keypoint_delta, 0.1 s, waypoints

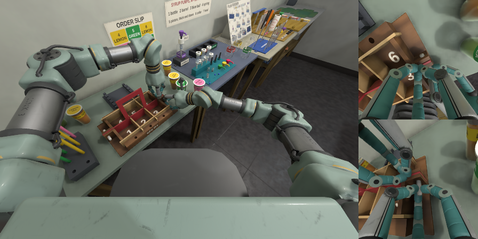R -71 471 472, -78 47 41, 59 77 23, 6, tips 0 -7 144, 7 9 145, -12 7 146. L -113 443 481, -1 100 2, 69 -1 72, 0, tips 0 6 147, 6 -4 147, -6 -4 147. Base. Head 0 54. Camera 512, 0 81 59, 100 0 0

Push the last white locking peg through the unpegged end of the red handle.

R499502501503505501497496498t500509495i487488491m517490489 L500514499502500497502500498t500493497i490506495m508505496 B500500499 E499500
